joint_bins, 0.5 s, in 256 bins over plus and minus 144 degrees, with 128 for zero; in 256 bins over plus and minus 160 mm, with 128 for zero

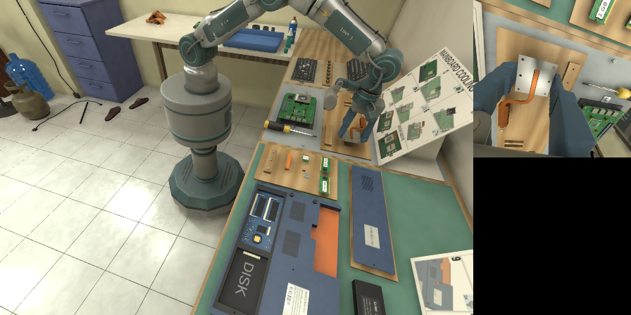R joints 24 49 68 -1 68 -105, 632 -278 867, -10 2 -100, -98 15 10, 59. Torso joints 89. Base. Camera 352 -940 1360, -11 69 -72, 99 17 2

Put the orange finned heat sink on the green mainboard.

126 117 146 128 121 130 150 128 128 128 128
